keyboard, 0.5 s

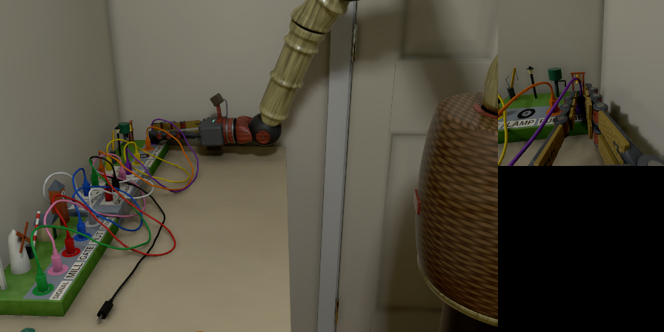R -237 380 1210, -98 8 17, 17 -2 99, 13. Base. Camera 433, 0 36 93, 100 1 0

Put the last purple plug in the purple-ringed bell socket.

> a7 r13 w5 i1 j2 x12
